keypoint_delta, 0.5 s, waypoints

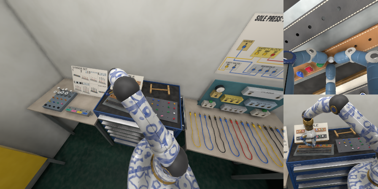R -176 619 518, 0 100 0, -17 0 99, 15, tips 0 -15 132, 14 8 131, -13 7 132. Base. Camera 1605, 0 74 67, 100 0 0

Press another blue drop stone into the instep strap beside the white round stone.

R580462498494500492506500507t500497501i502501501m497502501 B500500500
